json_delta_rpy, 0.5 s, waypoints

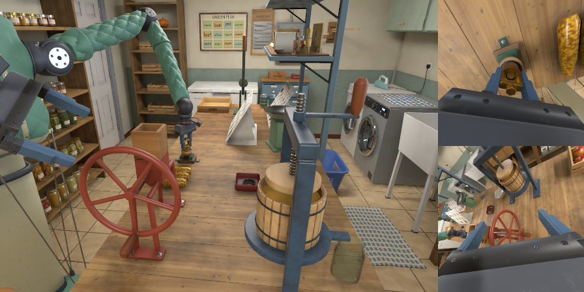R 783 -111 486, 42 69 -59, 58 -70 -41, 110. L 378 682 91, 0 0 -100, -14 -99 0, 38. Base. Camera 1234 -358 650, -49 78 -39, 85 53 -1

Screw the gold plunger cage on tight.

{"right": {"position": {"x": 0.3, "y": -0.2, "z": -0.3}, "rotation": {"roll": 0.1, "pitch": -0.1, "yaw": 0.0}}, "left": {"position": {"x": 0.5, "y": -0.3, "z": -1.2}, "rotation": {"roll": 0.4, "pitch": 0.2, "yaw": -61.4}, "grip": 0.25}, "base": {"forward": -0.1, "left": 0.0, "turn_left": 0.0}}
